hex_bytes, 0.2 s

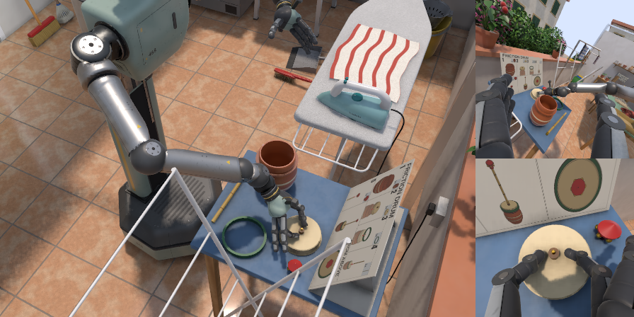R 186 1314 730, 59 68 -42, -58 0 -81, 31, tips 0 -25 145, 23 103 129, 0 23 146, -23 103 129. L 168 950 1229, 9 7 -99, -91 -39 -11, 126, tips 0 76 145, 23 -74 147, 0 -74 147, -23 -74 147. Base. Camera 1364, -1 79 61, 100 1 0

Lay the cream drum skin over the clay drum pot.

7FC808820800800800C058008008008008008008008008008008008008008057FD800800800000800800800800800800800800800800800800800800800
